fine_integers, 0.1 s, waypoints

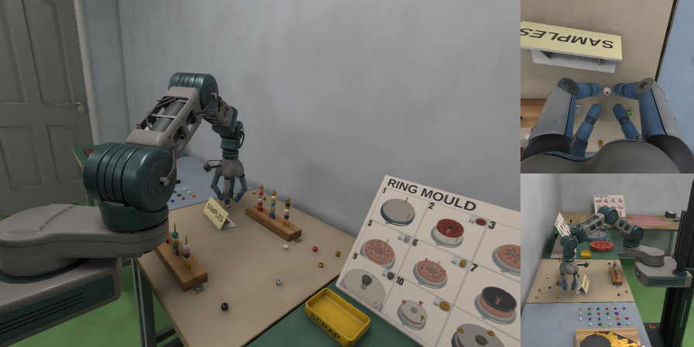R 593 180 45, 0 0 -100, 71 71 0, 37, tips 0 -28 158, 28 0 157, 0 28 158, -28 0 158. Base. Camera 80 -560 442, 64 71 -31, 76 -65 7
59321,18004,4505,-12046,-28976,-51,3713,0,-2811,15754,2756,0,15709,0,2802,15765,-2791,0,15791,0,0,0

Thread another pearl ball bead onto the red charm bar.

59210,18104,2560,-11910,-29091,2,3763,0,-2776,15758,2733,0,15711,0,2781,15768,-2822,0,15796,1,2,-2
